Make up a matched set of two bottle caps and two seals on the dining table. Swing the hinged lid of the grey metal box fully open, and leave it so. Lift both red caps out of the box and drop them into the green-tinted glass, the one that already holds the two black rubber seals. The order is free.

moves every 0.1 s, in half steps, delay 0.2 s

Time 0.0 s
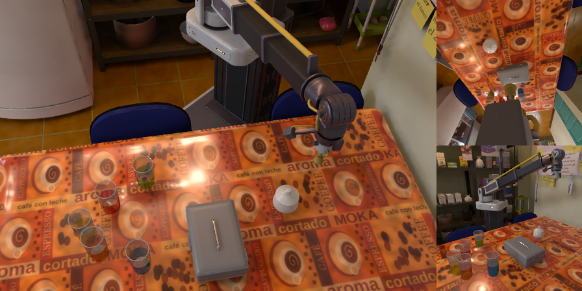C554 R573736409499600499521499402040e567696433

hold
R496504499497502500500
R490508499491502498500
R480518498484506494500
R469528496478508491500
R460538494471510490500
R453546493465512488500
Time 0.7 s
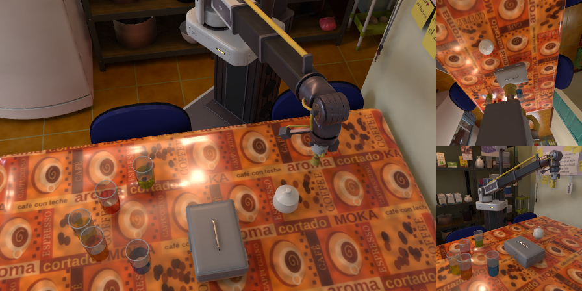C554 R569740409502599489517489402040e562699437

R443556492465516488500
R431564490467520486500
R426572487472522489500
R420578488484522491500
R418580486494522495500
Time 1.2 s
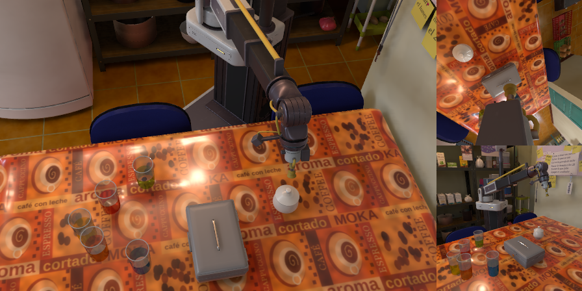C554 R554755406508592461500461408040e545716449

R417582485500522494500
R417582488500524494500
R416582486500524494500
R416582486500524494500
R416582486500524494500
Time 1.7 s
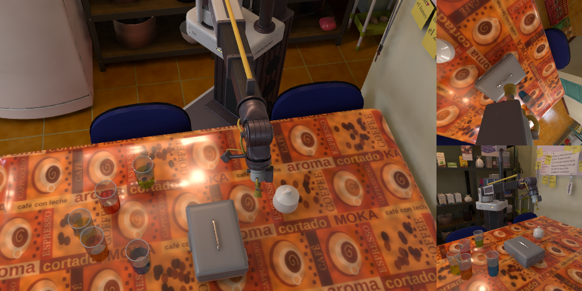C554 R533775403505590458479459411040e528736448

R417582488502522494500
R417584488507522495500
R423584487514522496500
R431582490525522496500
R447578490534520495500
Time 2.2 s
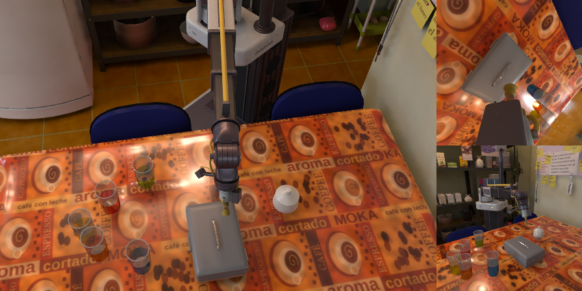C554 R512797399501592461460465415040e511754443

R458570492537518498500
R470562495537514498500
R479552497534512498500
R484542499528510498500
R490530499520506499500
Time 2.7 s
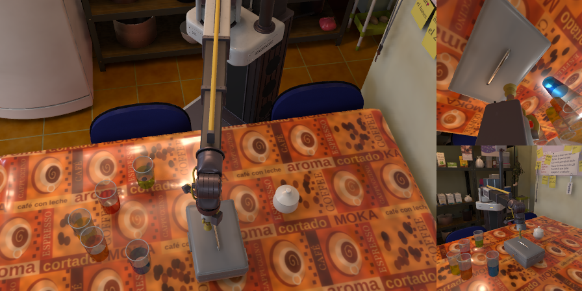C554 R502814397500600490447492416040e502766427

R496516499511504499500
hold
hold
hold
R500510500500500500460
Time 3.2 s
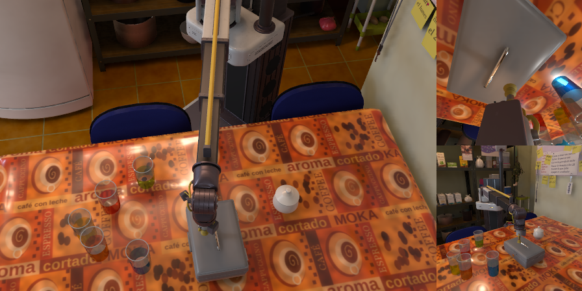C554 R500819397500600500444500417040e501770422

R500524500
R500532500
R499532501
R499526501
R500518500
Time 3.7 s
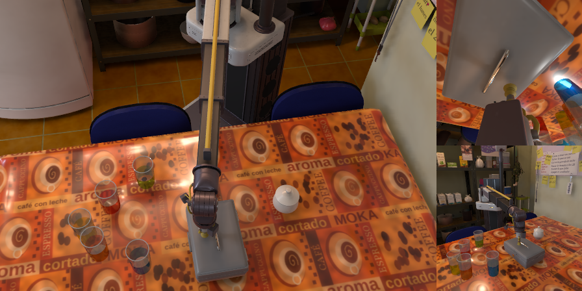C554 R500823397500600500444500417000e501773422

R500514500
R500510500
hold
hold
hold
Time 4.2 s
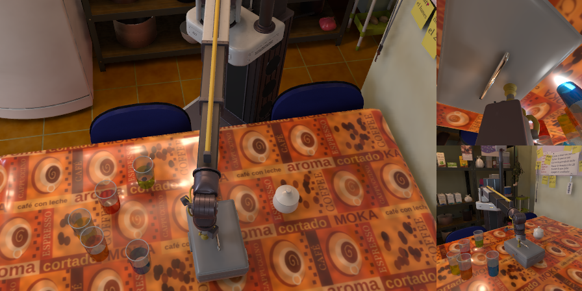C554 R501827397500600500444500417000e501777422

hold
R496508499
R507478501496500520500
R529428504490500556500
R546394509487500577500
R540412509487500572500
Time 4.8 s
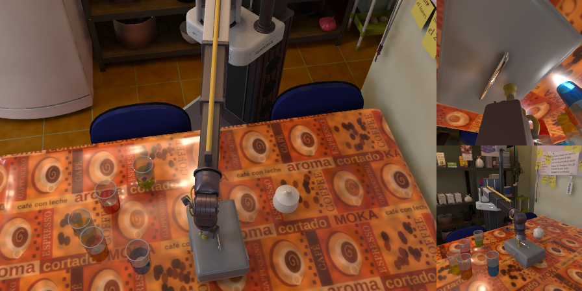C554 R502825397491600498444494417000e510773424

R520458504490500550500
R507484501494498524500
R501492501
R499494501500500500500
hold
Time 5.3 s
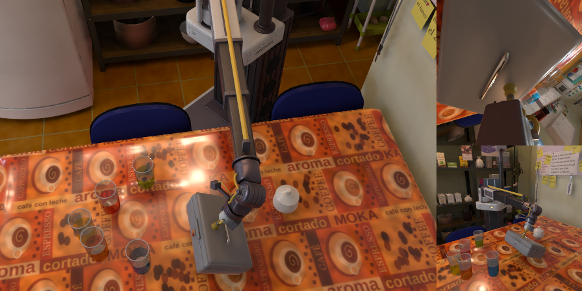C554 R508811398449585491454464419000e530769428

hold
R494502500502500491500
R486512498503500479500
R479522497504500471500
R480520498505500467500
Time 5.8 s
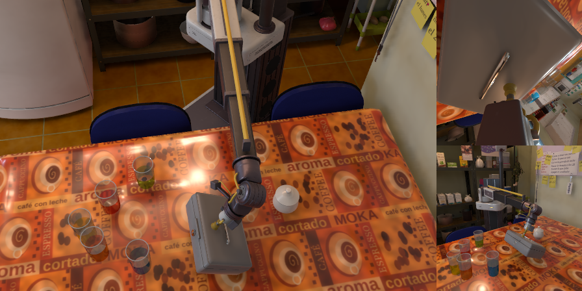C554 R507812398452587491453466419000e526769427

R483522498507500466500
R483526498507500466500
R484528499505500467500
R487526499507500468500
R492522500505500473500
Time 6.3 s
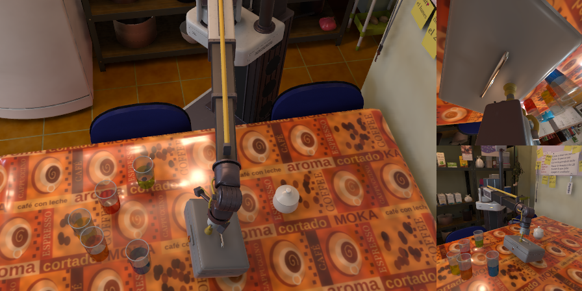C554 R502820397478597496446484417000e511772424

R493518499504500477500
R497516500502500483500
R497514500501500487500
R499510501501500493500
hold
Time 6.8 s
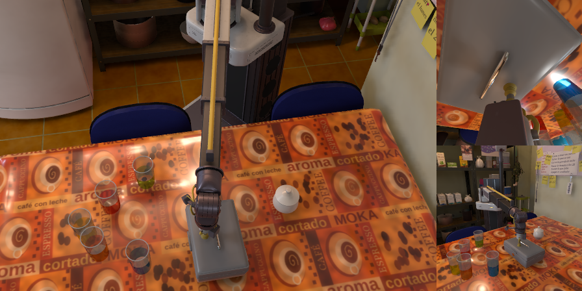C554 R500826397498600500444498417000e502776422

R500504500
hold
hold
R526452504493500534500
R551400508487500572500
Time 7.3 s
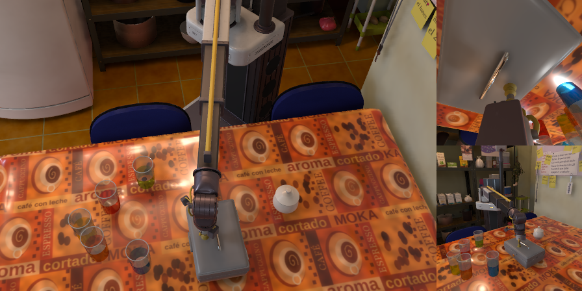C554 R501827397500600500444500417000e502777422

R563380513484500587500
R545418510485500577500
R520464504489500554500
R509486502495500530500
hold
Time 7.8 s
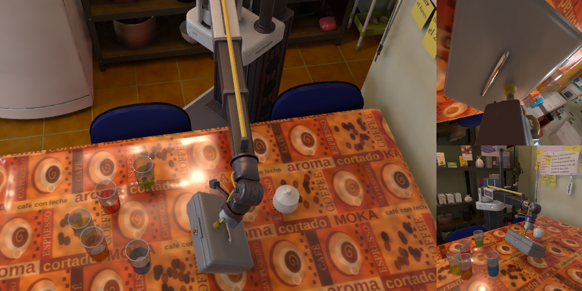C554 R510809399447584490455462419000e534768429

R500494500
hold
hold
hold
hold
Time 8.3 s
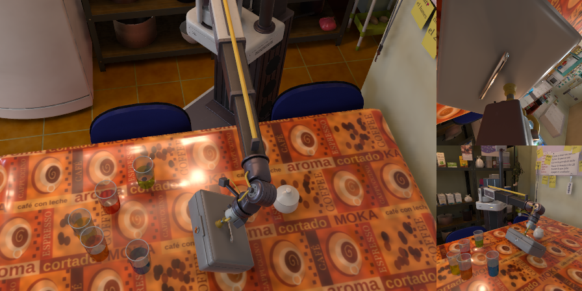C554 R511809399440579489458457420000e536769429

R502494504
hold
hold
hold
R483546498507500466500
R467598495513500428500
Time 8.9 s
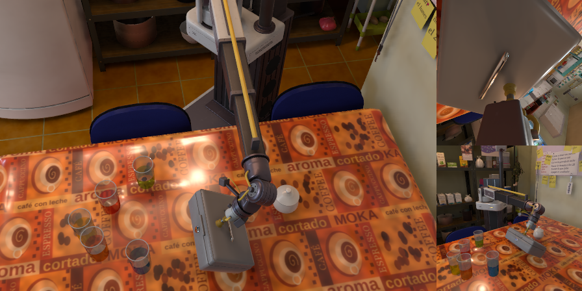C554 R511808399440579489458457420000e536769429

R467582495510500434500
R504468501500500500500
R537366506489500563500
R543378509486502573500
R532460507489500552500
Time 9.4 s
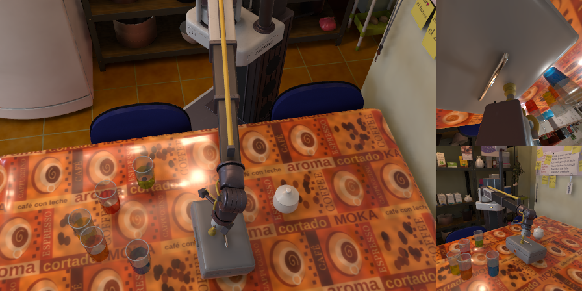C554 R508815399460591493450472418000e529767428

R516518503495500527500
hold
hold
hold
R500502500
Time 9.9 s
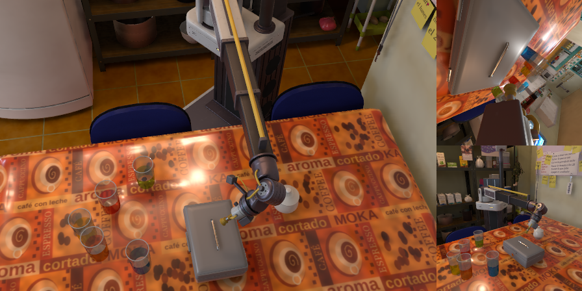C554 R514806400433573487463452421000e542770431

R500500500
R496500499501500496500
R486506498502500486500
R473514495504500477500
R463520494505500467500
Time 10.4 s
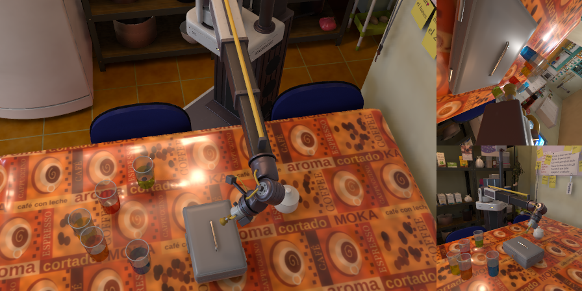C554 R513807400436576488461454420000e540769430

R461522492506500463500
R458526492508500458500
R463530491508500458500
R467534492508500458500
R470538495508500461500
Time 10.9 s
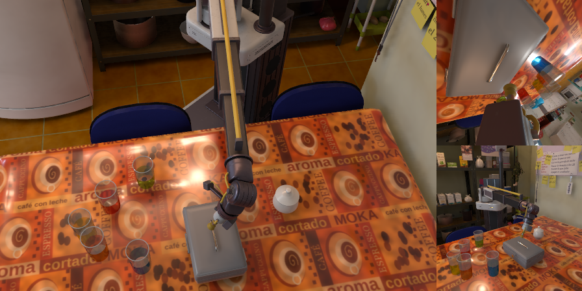C554 R504812398460591492450471418000e524768427

R474542496508500461500
R480540496506500463500
R486536498505500467500
R493528499504500477500
R497522500
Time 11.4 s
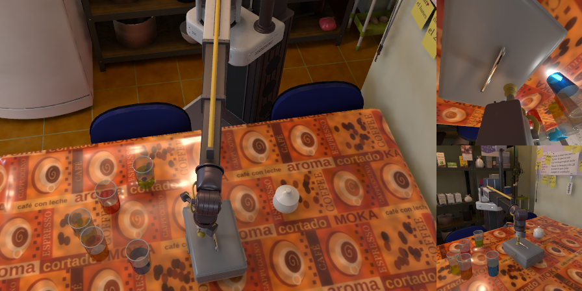C554 R497823396495600499444496417000e500774422

R500516500
R500512500
hold
hold
R499504499
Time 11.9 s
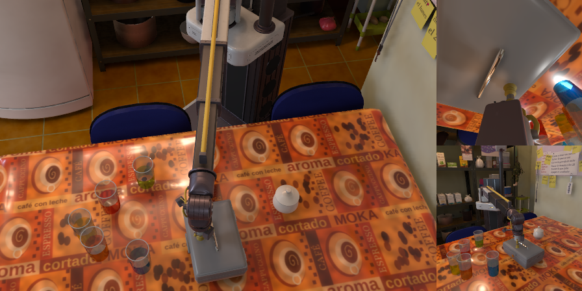C554 R497827396500600500444500417000e498777421

hold
hold
R497504500498500509500
R497494500494500522500
R497450500490500550500
R499396499485500575500
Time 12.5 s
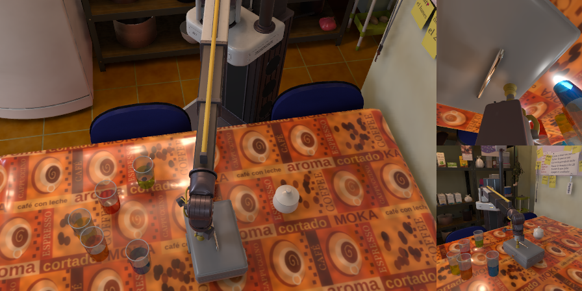C554 R497827396497600499444497417000e501777422

R513380503483500579500
R542430510489500549500
R556484512496500520500
R539506508
hold
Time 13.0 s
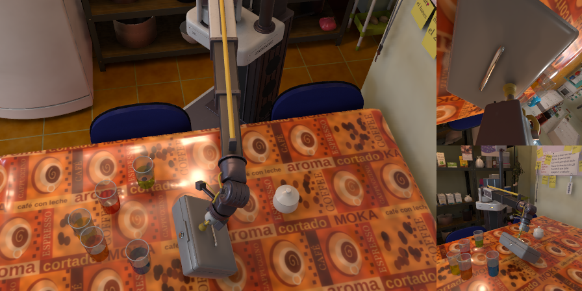C554 R502809397451586489454463419000e525768428

hold
hold
hold
R487502497501500493540
R473506495503500484500
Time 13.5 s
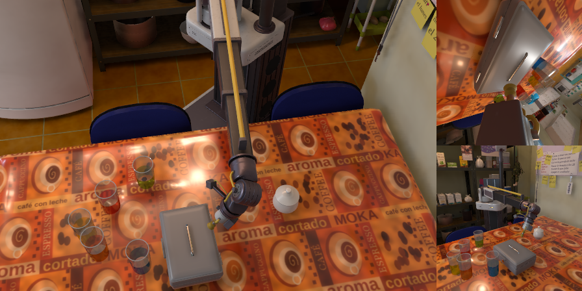C554 R505810398449586489454463419000e527768428

R453510490506500476500
R441514488508500467500
R434518487508500461500
R434524487508500461500
R440530487508500461500
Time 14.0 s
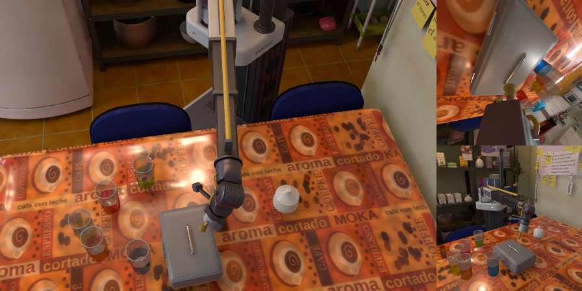C554 R495813396467594493448476418040e508767423

R443536486508500464500
R455532490507500468500
R470526495504500477500
R486516498502500489500
hold
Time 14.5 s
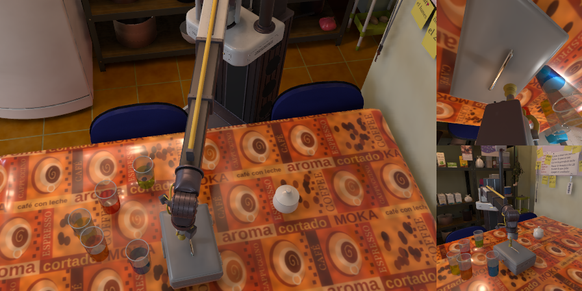C554 R481820393497600499444498417040e484771418

hold
hold
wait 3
R499500499
hold
hold
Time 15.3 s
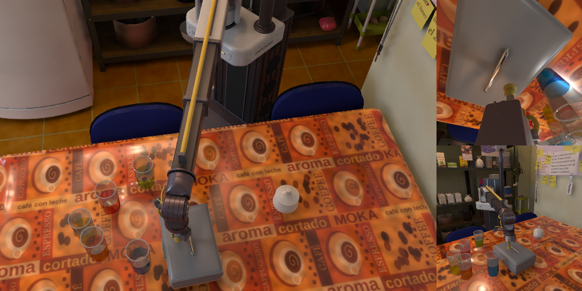C554 R480822392500600500444500417040e483772417

hold
R507510501500500500460
R511520502
R510524501
R506518500
R503514500
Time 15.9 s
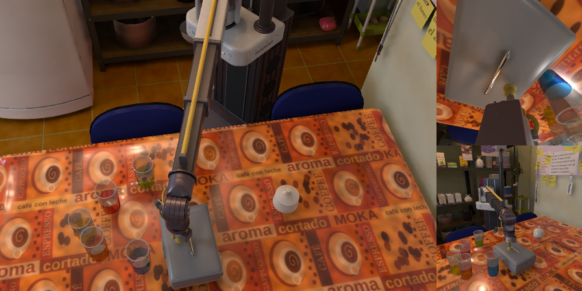C554 R481824392500600500444500417040e484774417

R500510500
R500506500
hold
hold
hold
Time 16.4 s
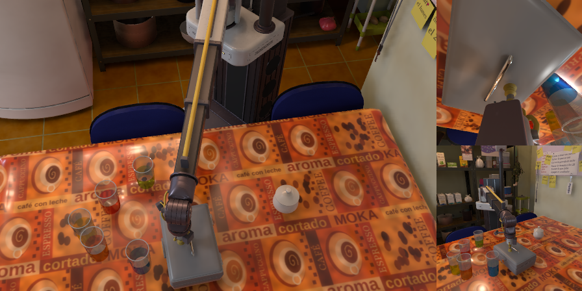C554 R482827392500600500444500417000e485777417

hold
R511464502496500526500
R524426506489500549500
R533404508489500549500
R540420512493500526500
R603502522503500487500
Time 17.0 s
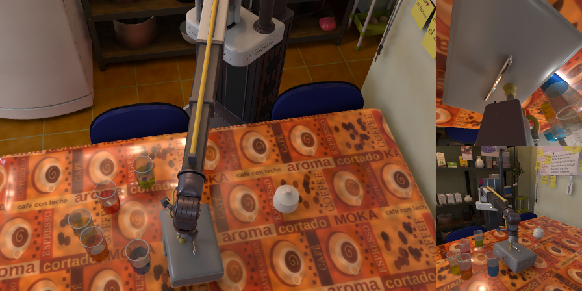C554 R485818393479598495446484417000e499769421

R672562538508500467500
R654516535500500500500
R591420522489500552500
R520390507481500579500
R468452493481500579500
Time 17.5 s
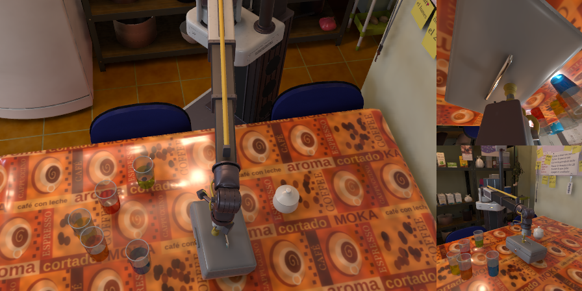C554 R512820399481598497445487417000e519771426

R447504488488500559500
R464510492495500530500
R492500500
hold
R500498500
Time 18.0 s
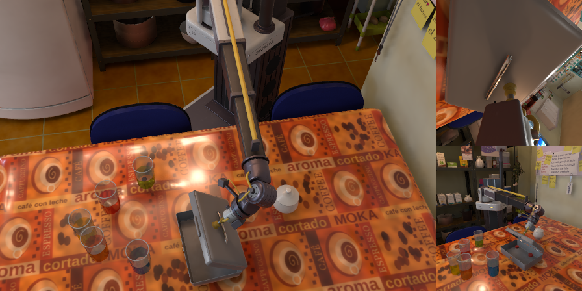C554 R508809398433573485463450421000e537772430

R501498501500500500500
R507494504499500507500
R516490506497500516500
R529484507493500526500
R537484509491498532500
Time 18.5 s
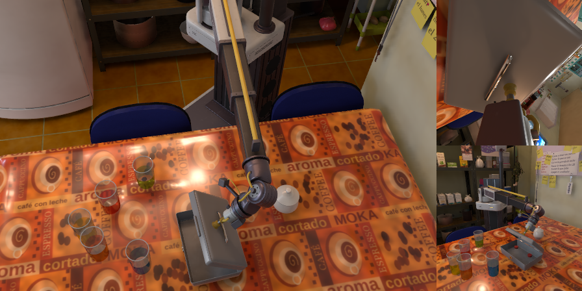C554 R509808399431570484465448422000e540773431

R543484512491498535500
R545488513491498535500
R547492513491500535500
R550494513491500535500
R552500514491500535500
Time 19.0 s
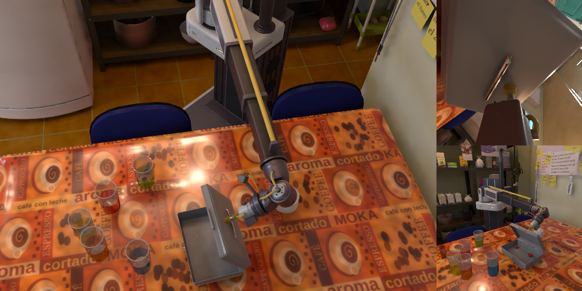C554 R517805401415549479481436426000e553780435

R552506514491498535500
R555512514491498535500
R555518514491498535500
R546520511493500529500
R533520508496500520500
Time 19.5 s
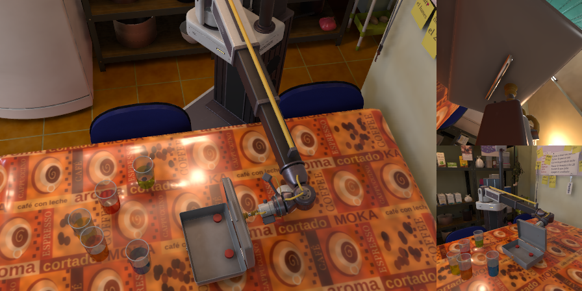C554 R532805405404515475506426433000e572796440

R517512505496500510500
R504506501
hold
hold
R500502500502500491530
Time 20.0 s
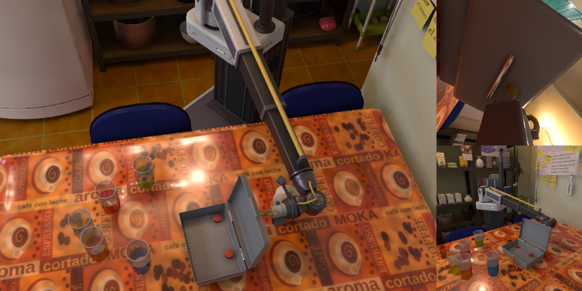C554 R538808406403500474517425436000e576803442

R503502500505500483500
R513496503505498473500
R525490508508498464500
R533478511509498460500
R537470509509500460500
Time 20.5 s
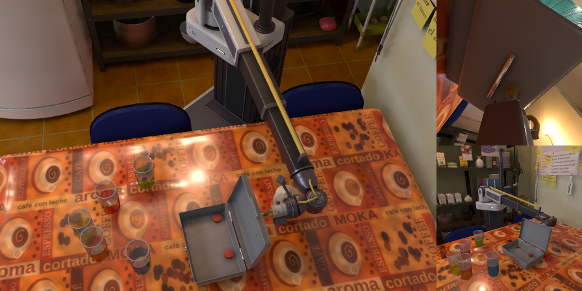C554 R539809406404511474510426434040e577799442

R533452508508500461500
R522436506508500461500
R504428501509498460500
R488428495509498460500
R467440486509498460500
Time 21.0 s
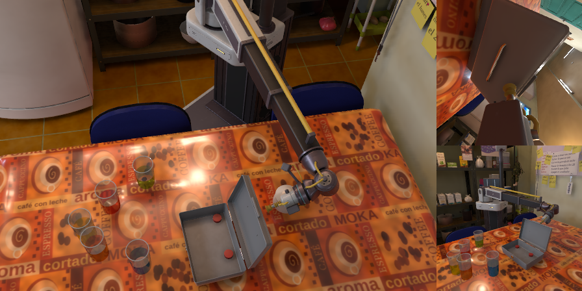C554 R547797409415548476483433428040e578770443

R449456479509500460500
R436474473509500460500
R430488470509498460500
R429502469509498460500
R432510469509500460500
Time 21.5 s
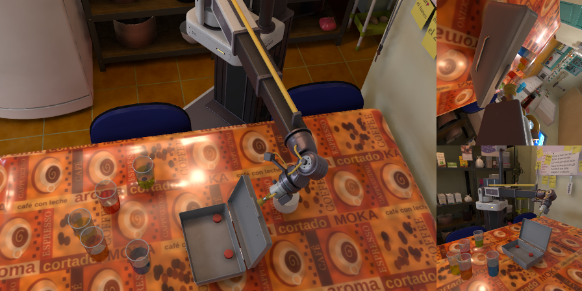C554 R538785405435573480464447423040e563751438

R439524470509500460500
R445540472508498458500
R459556477508498458500
R473566482509498460500
R488572484509498460500
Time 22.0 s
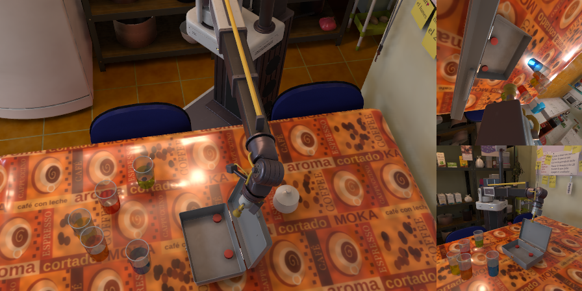C554 R521791396469594486449472419040e530749427

R494576486510500458500
R498576490510500458500
R498578490509500460500
R500584492507498468500
R501594493504498477500
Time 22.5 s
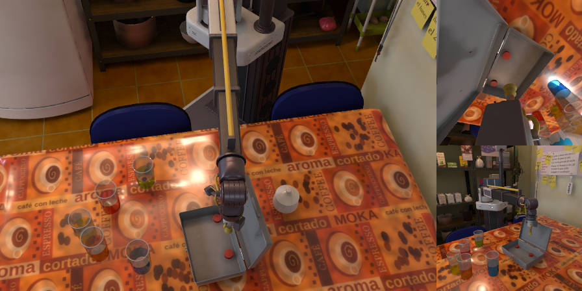C554 R518810393505600495444498417040e514764420

R505602494503500487500
R507600498
R506578500
R504552501
R501526501
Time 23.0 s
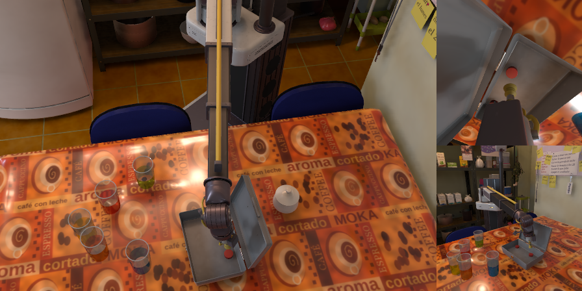C554 R519832391519598498445509417040e510782417

hold
hold
hold
R497508503500500500460
R495514503
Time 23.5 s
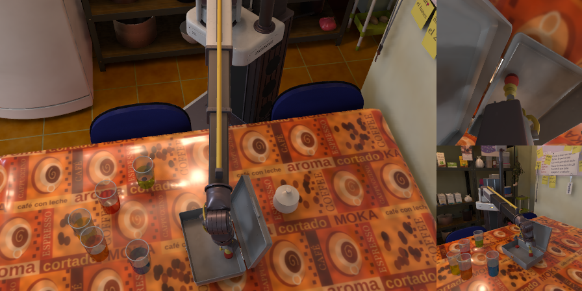C554 R520839391519598498445509417040e510789417

R495516503
R497514503
R499512501
R500508500
hold
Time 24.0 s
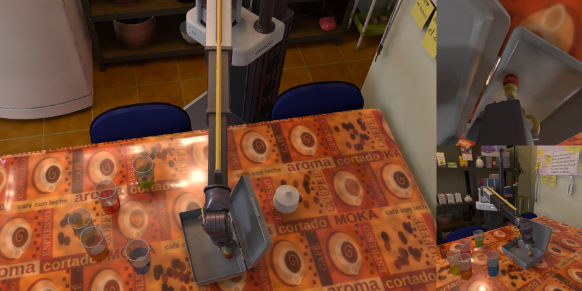C554 R519843392519598498445509417000e509792418

R500502500
hold
hold
hold
hold
